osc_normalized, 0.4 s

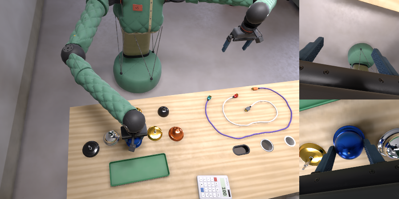R 1015 -185 38, 0 0 -100, 0 -100 0, 63. L 672 400 233, 0 0 -100, 0 -100 0, 110. Camera 1291 -228 901, -48 16 -86, 18 98 8

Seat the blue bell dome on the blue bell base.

[0.003, 0.002, -0.035, 0.000, 0.000, 0.000, 0.01, 0.000, 0.000, 0.000, 0.000, 0.000, 0.000, -1.00]
